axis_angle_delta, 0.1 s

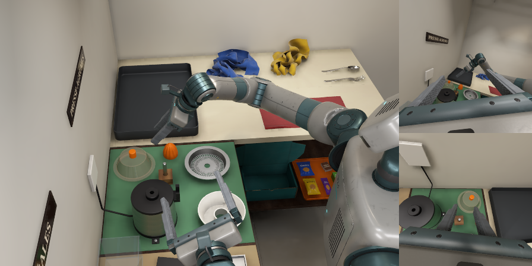R 646 -351 1004, 57 -3 -82, 2 -100 5, 50. L 476 26 1200, 36 -93 -7, -85 -36 39, 128. Camera 386 616 1948, 9 -72 -69, -99 -12 0

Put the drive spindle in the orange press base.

right position: 0.3 1.1 -6.0; rotation: 0.27 0.93 -0.25 7.9
left position: 0.0 0.0 0.0; rotation: -0.66 -0.69 -0.30 0.1
